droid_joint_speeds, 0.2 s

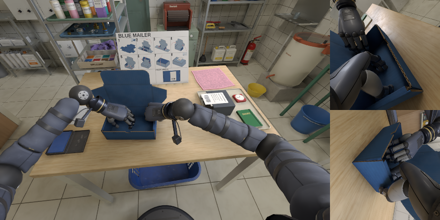R joints 48 28 -62 112 38 -61 -26, 529 6 44, 58 -5 -81, 9 100 0, 4, tips 17 39 123, 21 57 123, 4 57 125, -12 58 121, -27 58 109. L joints 43 40 -42 95 86 -80 -60, 509 157 18, 9 -2 -100, 9 100 -2, 45, tips 15 -17 124, 21 -77 125, 4 -77 125, -13 -78 122, -28 -80 109. Torso joints 675. Base. Camera 127 -7 535, 67 -5 -74, -8 -100 0

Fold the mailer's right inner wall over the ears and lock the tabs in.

[-0.10, 0.02, -0.07, 0.07, -0.34, 0.09, 0.01, 1.00, 0.000, 0.000, 0.000, 0.000, 0.000, 0.000, 0.000, 0.000, 0.000, 0.000, 0.000, 0.000, 0.000, 0.000, 0.000, 0.00, 0.00, 0.00, 0.00, 0.00, 0.00, 0.00, 0.52, 0.000, 0.000, 0.000, 0.000, 0.000, 0.000, 0.000, 0.000, 0.000, 0.000, 0.000, 0.000, 0.000, 0.000, 0.000, 0.000, 0.000, 0.000, 0.00]
